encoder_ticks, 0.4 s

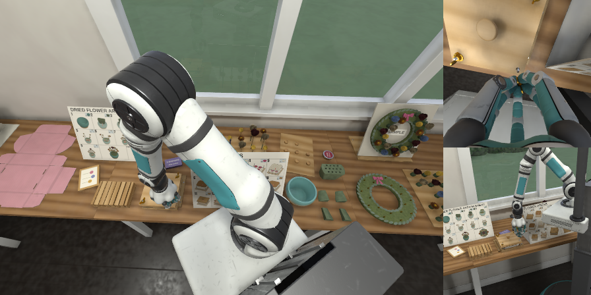R joints -31 33 132 -1 15 -163, 379 190 117, 0 -1 -100, -97 -26 0, 8, tips 0 -8 147, 14 -4 146, 9 13 146, -5 10 148, -8 -1 147. Torso joints 807. Base. Camera 4 151 942, 49 -30 -82, -52 -86 0
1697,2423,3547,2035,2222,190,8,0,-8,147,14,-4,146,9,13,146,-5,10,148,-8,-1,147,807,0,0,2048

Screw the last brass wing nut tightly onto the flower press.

1698,2421,3550,2035,2220,189,0,0,3,140,2,2,139,2,1,139,4,-4,138,7,3,138,807,0,0,2048
